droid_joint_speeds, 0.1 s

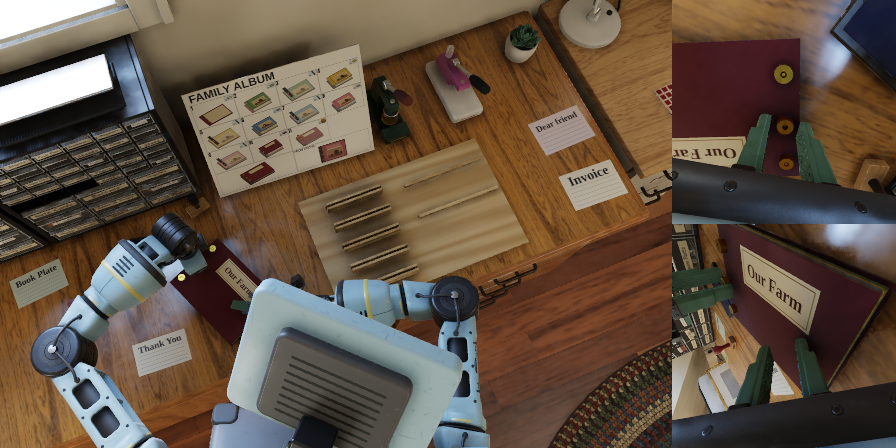R joints 115 11 -101 106 44 -36 -46, 453 170 50, 24 75 -61, -18 -59 -79, 24. L joints 118 47 -88 91 -93 88 163, 569 281 45, -1 0 -100, 87 49 -1, 28. Torso joints 305. Base. Camera 178 -44 1435, 32 -1 -95, -3 -100 0

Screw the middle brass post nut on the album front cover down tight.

[0.00, 0.00, 0.00, 0.00, 0.00, 0.00, 0.00, 0.77, 0.00, 0.00, 0.00, 0.00, 0.00, 0.00, 0.00, 0.75, 0.000, 0.000, 0.000, 0.00]
